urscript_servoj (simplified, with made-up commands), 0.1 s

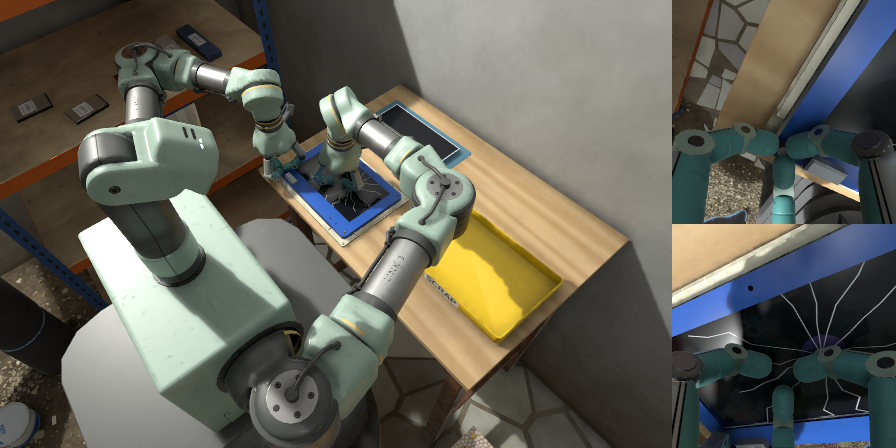R joints 88 -13 -91 79 -121 95 25, 416 214 833, 1 17 -99, -78 -61 -11, 22, tips 0 -20 132, 15 8 128, -17 9 132. L joints 87 73 -88 136 -127 109 -2, 330 326 837, 1 1 -100, 87 -49 0, 7, tips 0 11 132, 12 -7 134, -9 -5 132. Torso joints 258. Base. Camera 32 -373 1644, 30 49 -82, 79 -61 -8
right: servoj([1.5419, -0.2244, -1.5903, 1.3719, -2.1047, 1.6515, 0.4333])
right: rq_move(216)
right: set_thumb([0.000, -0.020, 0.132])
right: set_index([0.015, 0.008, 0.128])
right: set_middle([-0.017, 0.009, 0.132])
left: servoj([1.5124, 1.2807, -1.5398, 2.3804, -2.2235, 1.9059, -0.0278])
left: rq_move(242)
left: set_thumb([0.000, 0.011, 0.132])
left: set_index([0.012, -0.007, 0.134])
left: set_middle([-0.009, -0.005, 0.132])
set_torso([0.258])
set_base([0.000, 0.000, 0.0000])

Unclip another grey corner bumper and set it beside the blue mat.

right: servoj([1.5023, -0.2277, -1.6124, 1.3575, -2.1174, 1.6204, 0.4277])
right: rq_move(212)
right: set_index([0.018, 0.010, 0.134])
right: set_middle([-0.018, 0.010, 0.132])
left: servoj([1.5073, 1.2790, -1.5424, 2.3710, -2.2228, 1.8996, -0.0333])
left: rq_move(255)
left: set_thumb([0.000, 0.003, 0.126])
left: set_index([-0.003, 0.002, 0.122])
left: set_middle([0.002, 0.001, 0.123])
set_base([0.000, 0.000, 0.0002])
